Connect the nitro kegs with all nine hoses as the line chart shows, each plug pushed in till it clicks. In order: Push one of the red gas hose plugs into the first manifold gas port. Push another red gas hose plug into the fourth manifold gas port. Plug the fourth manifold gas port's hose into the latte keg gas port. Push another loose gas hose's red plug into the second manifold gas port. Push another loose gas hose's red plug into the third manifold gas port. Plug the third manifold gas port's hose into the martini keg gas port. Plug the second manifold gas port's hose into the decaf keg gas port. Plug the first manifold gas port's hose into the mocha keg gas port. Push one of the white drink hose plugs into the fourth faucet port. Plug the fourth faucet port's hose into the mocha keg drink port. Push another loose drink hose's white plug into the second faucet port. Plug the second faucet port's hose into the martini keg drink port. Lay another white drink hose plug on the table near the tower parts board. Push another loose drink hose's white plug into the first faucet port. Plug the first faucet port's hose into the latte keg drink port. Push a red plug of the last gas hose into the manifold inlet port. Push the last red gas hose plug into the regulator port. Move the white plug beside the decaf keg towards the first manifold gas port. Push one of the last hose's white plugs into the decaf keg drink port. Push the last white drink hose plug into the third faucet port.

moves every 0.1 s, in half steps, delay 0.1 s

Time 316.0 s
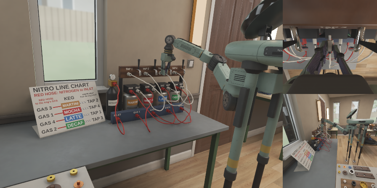C514 R544547603492599513586500551019e624522560

R492502513
R491502514
R492500513
R494498512500500500500
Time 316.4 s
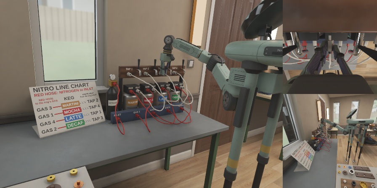C514 R543548606493599513586500551019e622523560

R494500512
R494500509
R496500505
hold
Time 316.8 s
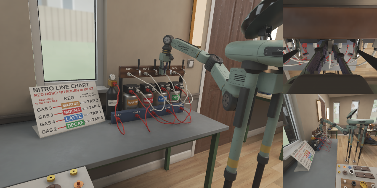C514 R541548608493599513586500551019e619523560

hold
R496500505501500502500
R493502510
R490502517504500502500
R488502521
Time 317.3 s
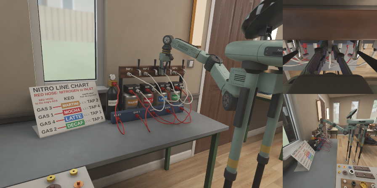C514 R541548608493599513586500550019e618523560

R485504523505500504500
R483504527506500505500
R485504526506500505500e495496496
R485504526
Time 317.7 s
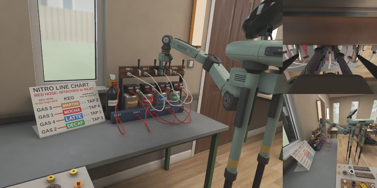C514 R540548610493599513586500551019e615524560

R485506526509500506500
R485506523
R492504516506502505500
R496502505504502502500
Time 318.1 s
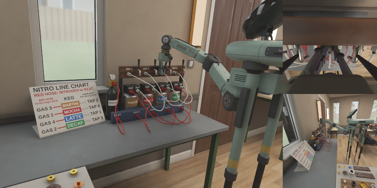C514 R540547610493599512586500551019e614523560

R500500500501502502500
R502500496
hold
R502500496500500500500
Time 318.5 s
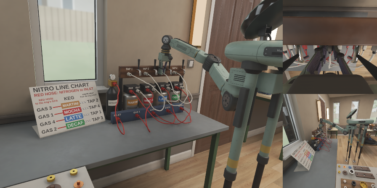C514 R540548610493599513586500551019e616523560

hold
hold
R500500497500500500521
R500498497
R502486496
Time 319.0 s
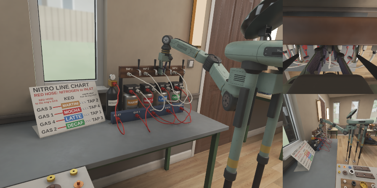C514 R540548610493599513586500551021e616523560

R507472490497500500500
R519462466
R535460439e553472488
R548470420e579474486
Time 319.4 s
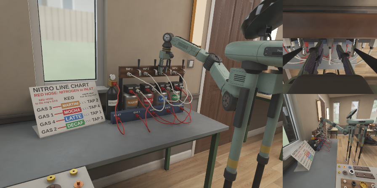C514 R543542605492599512586500551040e621519558

R555482407e589482486
R557490403e585488484
R558490400e580488481
R556490401e573490478
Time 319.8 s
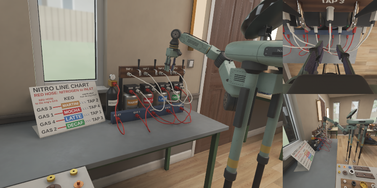C514 R553538588492599513586500551040e636516556

R554490405e565492477
R554490408e559494476
R555490407e557494476
R553490411e552496476
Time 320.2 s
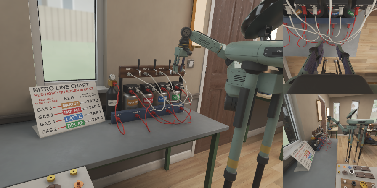C514 R565536568492599513586500551040e651514551

R548492417e545496477
R539494431
R531496447
R521496462
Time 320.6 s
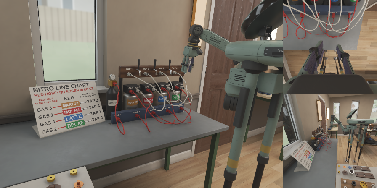C514 R575534550492599513586500551040e661513546

R513498478
R504500489
hold
R500500500
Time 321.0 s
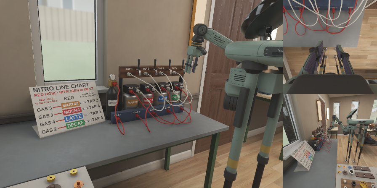C514 R578533545492599512586500551040e663513544

hold
hold
hold
hold
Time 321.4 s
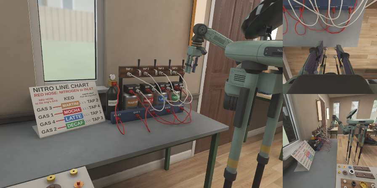C514 R578533545493599512586500551040e663513545

hold
hold
hold
hold
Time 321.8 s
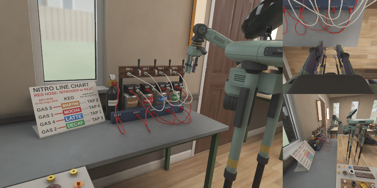C514 R578533545493599512586500551040e663513545

done
